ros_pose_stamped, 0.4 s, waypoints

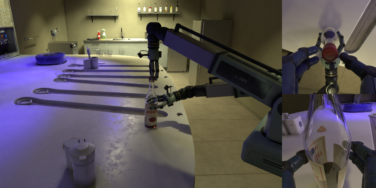R 685 161 1016, 52 82 -24, 84 -54 0, 59, tips 0 -40 145, 12 36 146, -12 37 146. L 676 153 1184, 0 1 -100, 79 -62 -1, 42, tips 0 30 145, 12 -29 146, -12 -28 146. Camera -15 989 1477, 64 -69 -34, -73 -68 0
right_pose: {position: {x: 0.6846, y: 0.1610, z: 1.0163}, orientation: {x: -0.691, y: -0.378, z: -0.540, w: 0.297}}
right_gripper: {position: 0.0590}
right_thumb: {thumb_x: 0.0000, thumb_y: -0.0396, thumb_z: 0.1448}
right_index: {index_x: 0.0115, index_y: 0.0357, index_z: 0.1462}
right_middle: {middle_x: -0.0115, middle_y: 0.0373, middle_z: 0.1465}
left_pose: {position: {x: 0.6763, y: 0.1535, z: 1.1842}, orientation: {x: -0.899, y: -0.437, z: 0.000, w: 0.003}}
left_gripper: {position: 0.0415}
left_thumb: {thumb_x: 0.0000, thumb_y: 0.0300, thumb_z: 0.1449}
left_index: {index_x: 0.0115, index_y: -0.0293, index_z: 0.1459}
left_middle: {middle_x: -0.0115, middle_y: -0.0279, middle_z: 0.1458}

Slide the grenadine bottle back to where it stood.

right_pose: {position: {x: 0.6841, y: 0.1605, z: 1.0150}, orientation: {x: -0.691, y: -0.379, z: -0.540, w: 0.296}}
right_gripper: {position: 0.0441}
right_thumb: {thumb_x: 0.0000, thumb_y: -0.0057, thumb_z: 0.1351}
right_index: {index_x: 0.0115, index_y: 0.0058, index_z: 0.1381}
right_middle: {middle_x: -0.0115, middle_y: 0.0064, middle_z: 0.1384}
left_pose: {position: {x: 0.6764, y: 0.1528, z: 1.1835}, orientation: {x: -0.903, y: -0.419, z: -0.082, w: 0.048}}
left_gripper: {position: 0.0440}
left_thumb: {thumb_x: 0.0000, thumb_y: 0.0311, thumb_z: 0.1459}
left_index: {index_x: 0.0115, index_y: -0.0301, index_z: 0.1467}
left_middle: {middle_x: -0.0115, middle_y: -0.0290, middle_z: 0.1466}
